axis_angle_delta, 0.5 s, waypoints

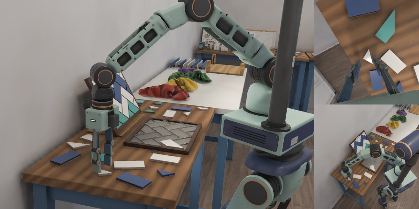R 291 524 48, -1 1 -100, 29 -96 -1, 46. Base. Camera -536 1175 554, 65 -70 -29, -72 -69 4

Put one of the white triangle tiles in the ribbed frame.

position: 0.9 -0.1 -1.8; rotation: 0.72 -0.27 -0.63 0.1
base: 0.0 0.0 0.0
